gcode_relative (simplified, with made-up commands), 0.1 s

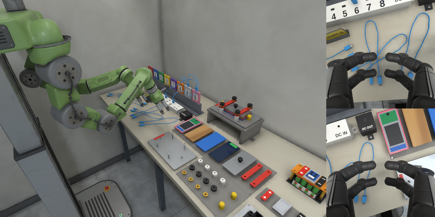R 549 -118 927, 37 -12 -92, -28 -96 2, 14, tips 19 -15 131, 18 15 131, -18 15 131, -18 -15 130. L 518 64 910, 43 5 -90, -18 -97 -14, 14, tips 18 15 131, 18 -15 131, -18 -15 131, -18 15 130. Base. Camera 28 -934 1557, 45 71 -54, 83 -56 -5

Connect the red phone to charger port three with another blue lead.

T1 G91 G1 X-15.9 Y-8.4 Z-6.7 A2.1 B4.7 C-0.1 S14.3
T2 G91 G1 X-6.8 Y-13.6 Z-10.6 A-0.4 B5.5 C-2.0 S14.0
